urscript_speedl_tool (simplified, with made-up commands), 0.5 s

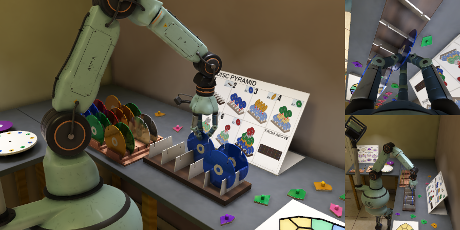R 103 556 1164, -3 100 -1, 71 3 70, 3, tips 0 -9 147, 6 7 146, -7 7 147. Base. Camera 687, 0 38 92, 100 -1 0

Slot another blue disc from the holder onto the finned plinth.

speedl(in_tool([0.012, -0.004, -0.076, 0.00, 0.00, 0.00]), a=5)
rq_move(221)
set_thumb([0.000, -0.015, 0.002])
set_index([0.014, 0.005, 0.000])
set_middle([-0.012, 0.005, 0.001])
set_base([0.000, 0.000, 0.000])
